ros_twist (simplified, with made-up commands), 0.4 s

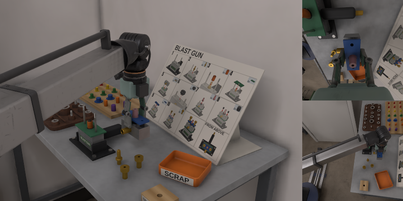R 967 406 100, 0 0 -100, 100 -1 0, 40. Camera 447 -315 522, 58 72 -37, 78 -63 1

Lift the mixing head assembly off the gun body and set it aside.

twist: {linear: {x: 0.009, y: -0.009, z: -0.097}, angular: {x: -0.01, y: 0.00, z: 0.01}}
gripper: {position: 0.030}
